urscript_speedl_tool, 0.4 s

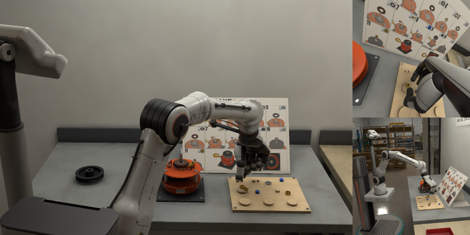R 233 772 1384, -9 97 -24, 40 26 88, 11, tips 25 44 155, 25 90 156, 9 61 106, -14 57 94, -30 56 84. Base. Camera 1648, 0 36 93, 100 0 0

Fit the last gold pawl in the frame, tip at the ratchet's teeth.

speedl(in_tool([0.007, -0.006, 0.002, 0.01, 0.08, 0.68]), a=5)
rq_move(236)
set_thumb([0.000, 0.000, 0.000])
set_index([0.000, 0.000, 0.000])
set_middle([0.000, 0.000, 0.000])
set_ring([0.000, 0.000, 0.000])
set_little([0.000, 0.000, 0.000])
set_base([0.000, 0.000, 0.000])
